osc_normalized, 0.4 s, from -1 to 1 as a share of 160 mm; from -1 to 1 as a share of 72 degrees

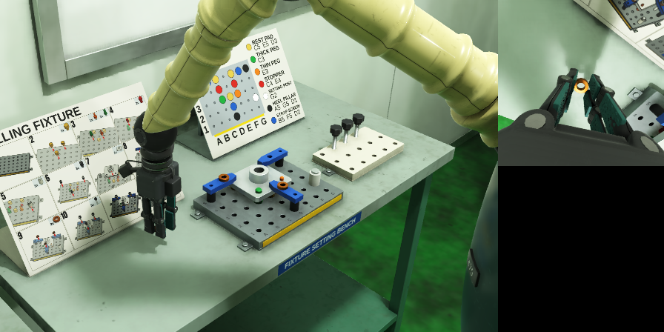R 757 -331 63, 1 0 -100, -42 -91 0, 22. Camera 488 776 913, 6 -85 -53, -100 -9 3

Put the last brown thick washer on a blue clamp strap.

[-0.277, -0.386, 0.271, 0.000, 0.000, 0.000, 1.00]
